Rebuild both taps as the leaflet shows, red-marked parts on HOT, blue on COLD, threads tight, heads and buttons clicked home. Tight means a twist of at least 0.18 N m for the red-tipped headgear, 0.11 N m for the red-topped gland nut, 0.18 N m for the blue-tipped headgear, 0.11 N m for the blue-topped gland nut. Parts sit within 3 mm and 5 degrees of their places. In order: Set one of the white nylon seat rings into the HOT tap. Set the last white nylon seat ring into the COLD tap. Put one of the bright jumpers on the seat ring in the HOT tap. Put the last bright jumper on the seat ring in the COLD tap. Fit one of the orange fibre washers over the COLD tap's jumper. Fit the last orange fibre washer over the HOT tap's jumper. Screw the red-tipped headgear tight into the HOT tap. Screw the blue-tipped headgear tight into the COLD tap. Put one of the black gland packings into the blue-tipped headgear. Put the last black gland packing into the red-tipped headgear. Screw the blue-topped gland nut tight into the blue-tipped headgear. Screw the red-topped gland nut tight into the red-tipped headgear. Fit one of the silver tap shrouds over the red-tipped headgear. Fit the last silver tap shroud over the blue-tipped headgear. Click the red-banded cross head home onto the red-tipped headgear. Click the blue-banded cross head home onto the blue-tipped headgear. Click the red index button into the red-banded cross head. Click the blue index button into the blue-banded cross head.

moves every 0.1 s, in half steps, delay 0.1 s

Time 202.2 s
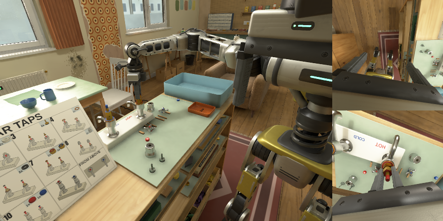C530 R465592441500600500528500596021e534532464 L539536303500600500438500578110e604492273

R502500499500608500500e498508501
R502500499500608500500
R501500497500610500500
R501500497500610500500
R501500497500608500500
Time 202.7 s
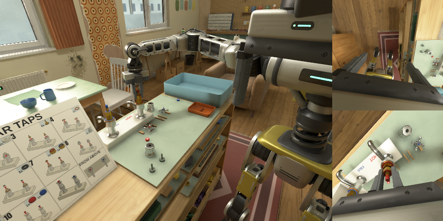C530 R465592441500600500593500537021e534533464 L539536303500600500438500578110e604492273

R499500498500608500500
R499500498500610500500
R499500498500610500500
R499500498500602500500
R499500498500564500500
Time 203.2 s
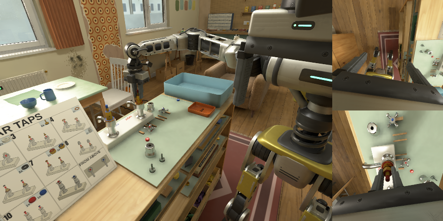C530 R466592441500600500576500435021e534532463 L539536303500600500438500578110e604492273

hold
R499500498500504500500
hold
hold
R499500498500498500511
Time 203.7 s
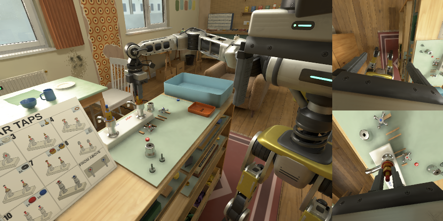C530 R466592441500600500568500427021e534532463 L539536303500600500438500578110e604492273

hold
hold
hold
R501500502500492500500
R501500502500456500500
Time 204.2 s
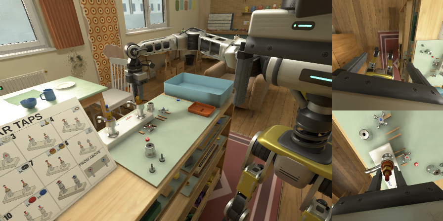C530 R465592441500600500569500428032e534532463 L539536303500600500438500578110e604492273

R500500500500416500500
R500500500500394500500e501510502
R500500500500390500500
R500500500500392500500
R500500500500392500500
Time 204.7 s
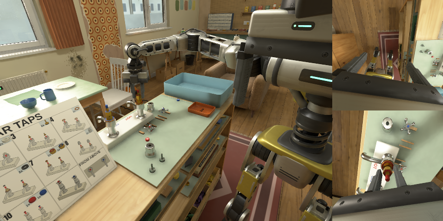C530 R466592441500600500600500501032e534533464 L539536303500600500438500578110e604492273

R500498500500390500500
R500500500500390500500
R500500500500392500500
R500500500500392500500
R500500500500390500500
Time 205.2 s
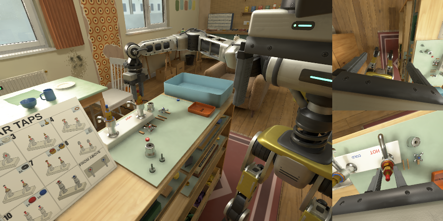C530 R465592441500600500553500585032e534532464 L539536303500600500438500578110e604492273

R500500500500390500500
R500500500500392500500
R500500500500392500500e501510502
R500500500500390500500
R500500500500390500500
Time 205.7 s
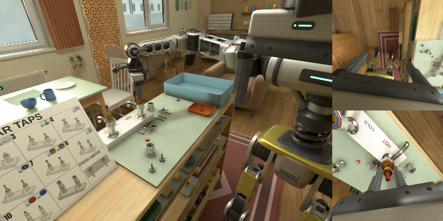C530 R466592441500600500448500585032e534533464 L539536303500600500438500578110e604492273

R501500502500392500500
R500500500500392500500
R500500500500392500500
R500500500500390500500
R500500500500390500500
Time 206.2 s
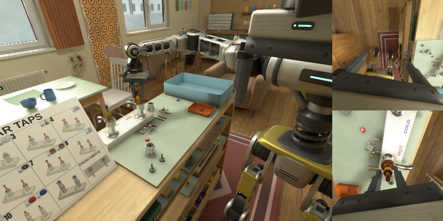C530 R466592441500600500401500512032e534533464 L539536303500600500438500578110e604492273

R500500500500392500500
R500500500500392500500
R500500500500390500500
R500500500500390500500e501510502
R500500500500398500500
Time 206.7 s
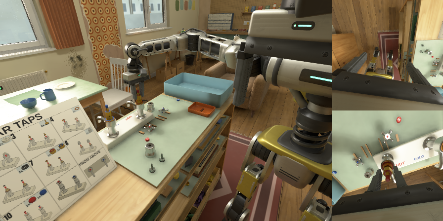C530 R466592441500600500445500416032e534533464 L539536302500600500438500578110e604492273

R499500498500436500500
R500500500500476500500
hold
R501500502500500500468
hold
